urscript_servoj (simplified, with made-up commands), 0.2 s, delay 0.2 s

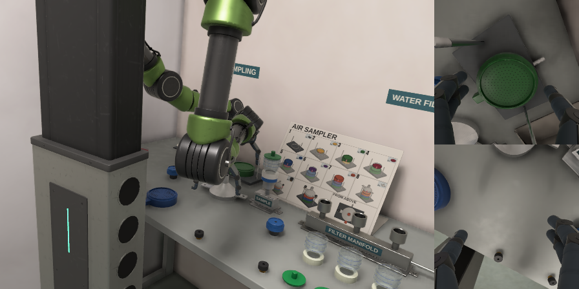R joints -11 -21 120 40 -108 81, 287 -114 104, 0 0 -100, 49 -87 0, 122, tips 0 -70 145, 12 69 147, -12 69 147. L joints -19 35 44 27 -45 136, 672 -19 63, 1 0 -100, 66 -76 1, 116, tips 0 67 145, 12 -67 146, -12 -66 147. Torso joints 787. Base. Camera -649 -621 582, 83 46 -30, 51 -86 9
right: servoj([-0.1848, -0.3690, 2.0871, 0.7000, -1.8918, 1.4123])
right: rq_move(9)
right: set_thumb([0.000, -0.070, 0.145])
right: set_index([0.012, 0.069, 0.147])
right: set_middle([-0.012, 0.069, 0.147])
left: servoj([-0.3285, 0.6051, 0.7661, 0.4729, -0.7927, 2.3779])
left: rq_move(20)
left: set_thumb([0.000, 0.067, 0.145])
left: set_index([0.012, -0.067, 0.146])
left: set_middle([-0.012, -0.066, 0.147])
set_torso([0.787])
set_base([0.000, 0.000, 0.0000])

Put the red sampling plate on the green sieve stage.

right: servoj([-0.1847, -0.3681, 2.0862, 0.6998, -1.8921, 1.4123])
right: rq_move(10)
left: servoj([-0.1805, 0.4696, 1.0710, 0.3460, -0.9053, 2.6151])
left: set_thumb([0.000, 0.068, 0.146])
